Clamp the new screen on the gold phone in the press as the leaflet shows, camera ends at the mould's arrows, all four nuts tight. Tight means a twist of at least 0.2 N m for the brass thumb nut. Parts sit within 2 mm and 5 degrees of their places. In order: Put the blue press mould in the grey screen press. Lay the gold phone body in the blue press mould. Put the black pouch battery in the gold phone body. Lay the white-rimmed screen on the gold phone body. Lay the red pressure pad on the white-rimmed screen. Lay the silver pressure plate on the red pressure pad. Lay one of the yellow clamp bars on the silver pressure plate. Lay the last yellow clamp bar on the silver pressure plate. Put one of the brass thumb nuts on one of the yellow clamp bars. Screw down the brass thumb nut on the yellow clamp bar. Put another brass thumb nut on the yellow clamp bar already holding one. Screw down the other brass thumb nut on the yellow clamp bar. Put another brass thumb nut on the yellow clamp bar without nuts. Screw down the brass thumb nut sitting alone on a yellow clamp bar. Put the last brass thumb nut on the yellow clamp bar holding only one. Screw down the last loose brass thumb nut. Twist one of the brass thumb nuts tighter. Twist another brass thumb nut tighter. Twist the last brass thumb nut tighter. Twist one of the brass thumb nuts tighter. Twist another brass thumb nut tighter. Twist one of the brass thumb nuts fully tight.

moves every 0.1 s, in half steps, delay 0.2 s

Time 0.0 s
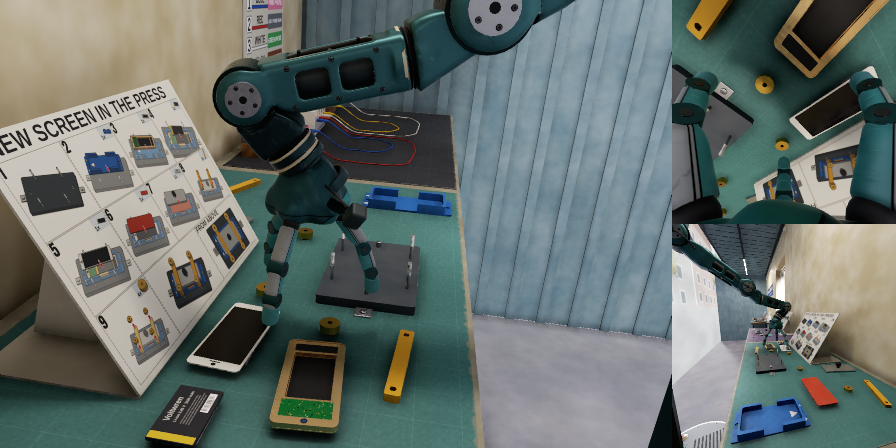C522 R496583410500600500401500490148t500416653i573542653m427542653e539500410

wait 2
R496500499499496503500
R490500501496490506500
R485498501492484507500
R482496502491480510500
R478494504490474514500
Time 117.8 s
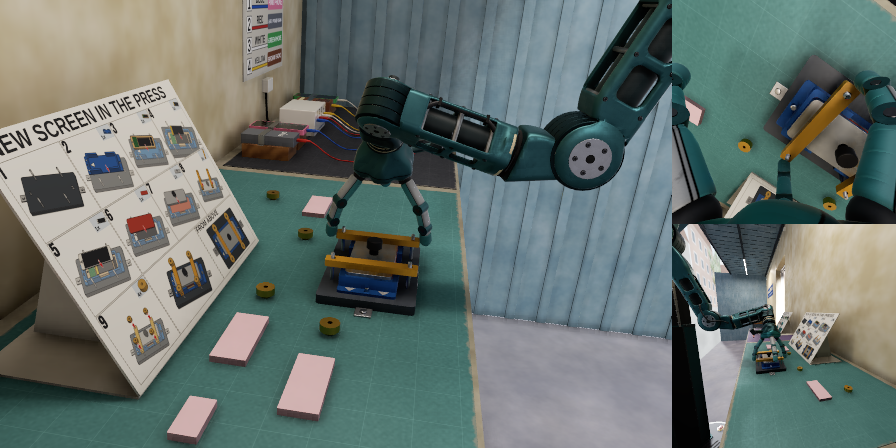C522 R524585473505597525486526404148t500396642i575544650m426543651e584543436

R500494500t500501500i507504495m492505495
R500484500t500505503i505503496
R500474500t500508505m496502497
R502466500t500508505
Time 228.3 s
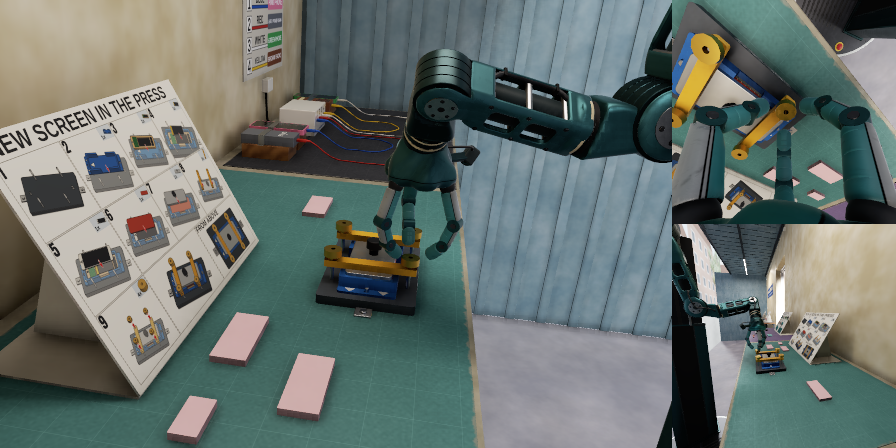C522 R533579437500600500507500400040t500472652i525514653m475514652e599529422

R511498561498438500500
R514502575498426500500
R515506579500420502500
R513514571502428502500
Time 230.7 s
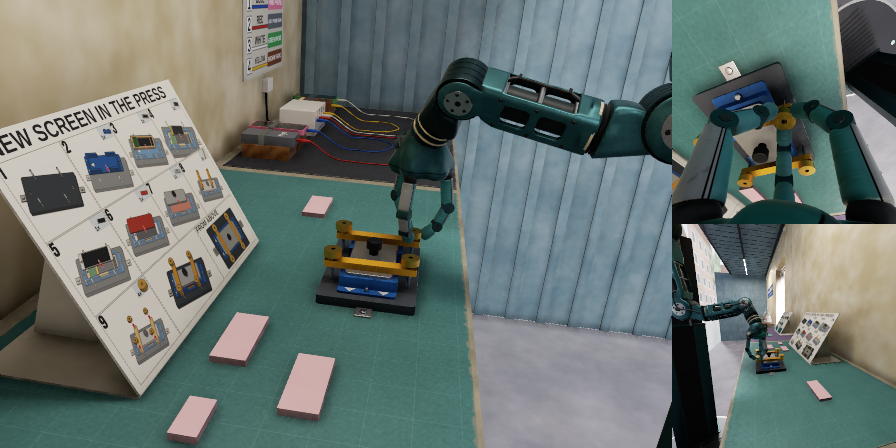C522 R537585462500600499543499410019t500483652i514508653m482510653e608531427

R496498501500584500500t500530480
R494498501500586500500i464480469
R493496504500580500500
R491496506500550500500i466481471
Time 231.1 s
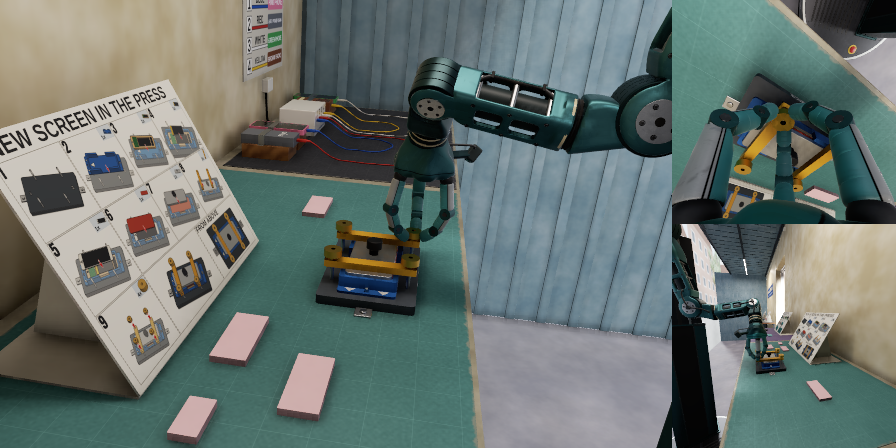C522 R538585461500600500483500401018t500484652i512507651m481511653e600529428

hold
hold
R491496506502500500500t500524486i473485480m532481478
R491494506502498500500t500508497i490494495m512493495
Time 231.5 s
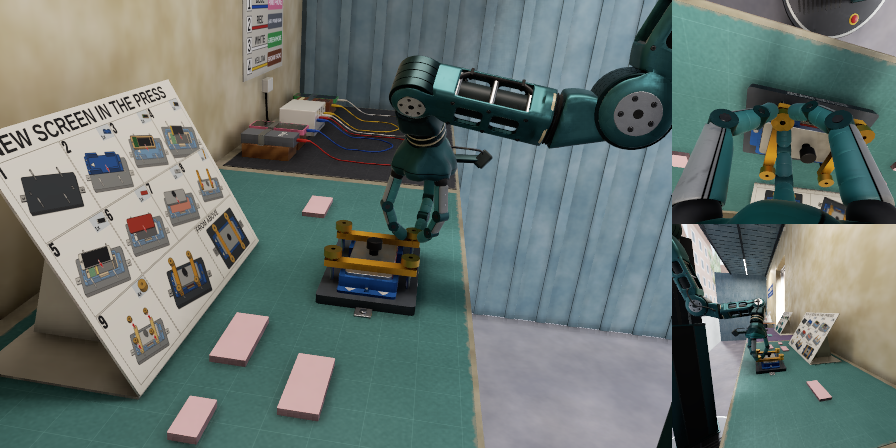C522 R538585461500600500456500410018t500484652i512507651m481511653e594527430

R491494506500496502500t500499500i501500500m500500501
R491496506500494502500t500499500m499500500
R493496506500494500500t500499499i500500499m499501499
R495496503500492500500t500498499i499500498m498501499
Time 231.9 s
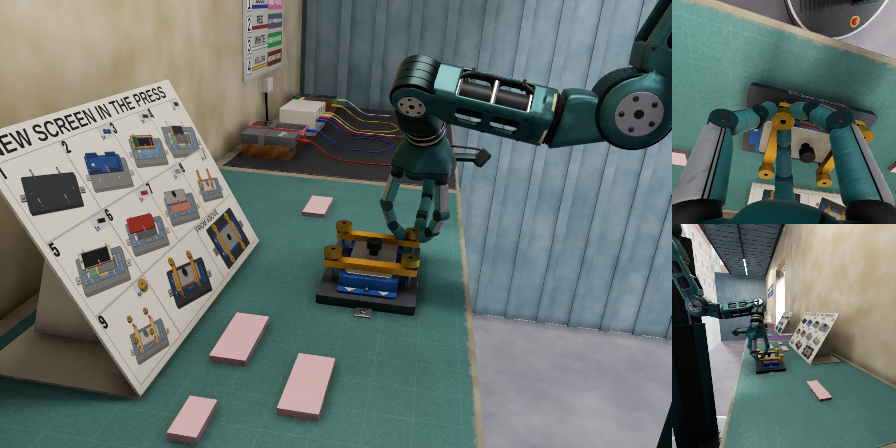C522 R537584461500600500458500409023t500482653i515509653m480512654e594527429

R496490501500486500500t500494500i503502499m496502500
R498482500500478500500t500492501i507504499m495503500
R500480500500474500500t500493501i507504499m497502500
R502482498500472500500t500496500i505503499
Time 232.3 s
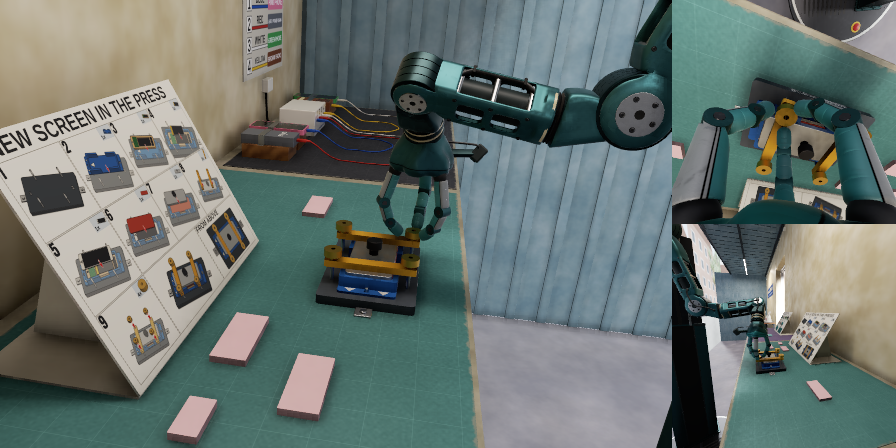C522 R537583462500600500464500407029t500479652i519511653m478513653e594527429

R500482492498474500500i501501500m500500499
R499484486498472500500
R497488476500460500500
R494492464500444500500
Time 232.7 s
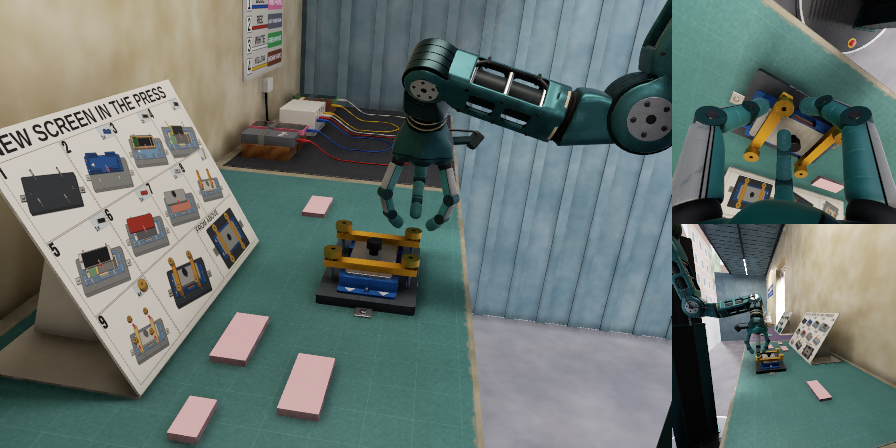C522 R537579461500600500484500401040t500472652i525514652m475514653e597528428

R492494455500430500500
R492498451500420500500
R491500449500416502500
R491500449498418502500
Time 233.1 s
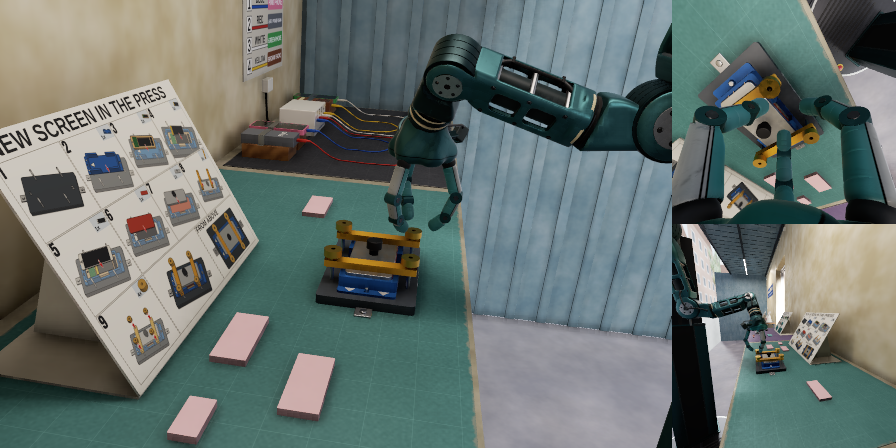C522 R535577452501600500532500405040t500472652i525514652m475514652e604530426

R492502451498420500500
R492508453498424500500
R494520460500438500500
R496528472500454502500
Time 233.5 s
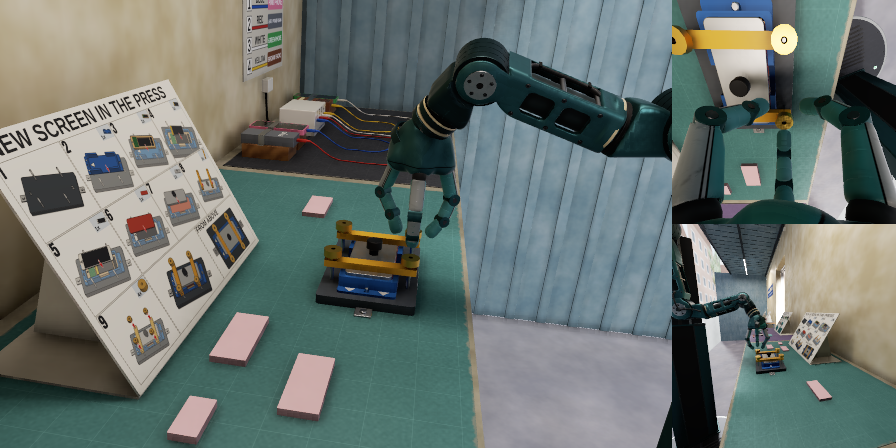C522 R533577443500600500577500436040t500472652i525514652m475514652e611531424

R499530486498476500500
R502526498498492500500
R500514502
R500506500
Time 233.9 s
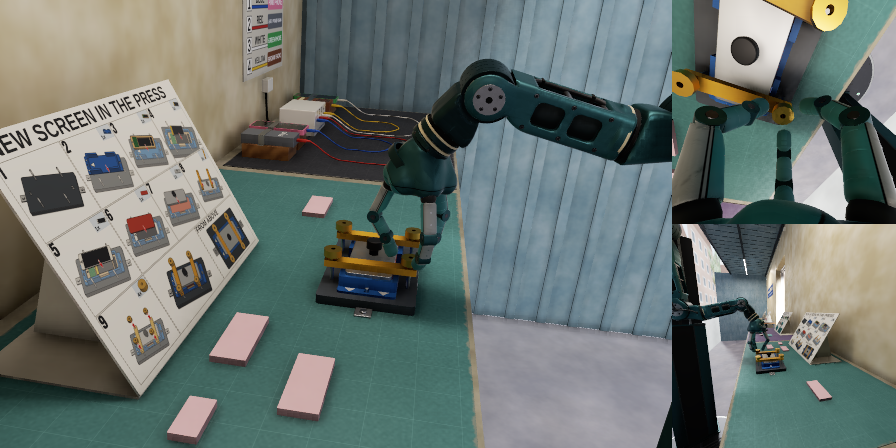C522 R533582436500600500594500467040t500472652i525514652m475514652e614531424

hold
hold
R500500500500502500500t500502500i498499500m502499500
R498502502500504500500t500508500i494496500m507496500
R498502502500506500500t500511500i490494500m510494500
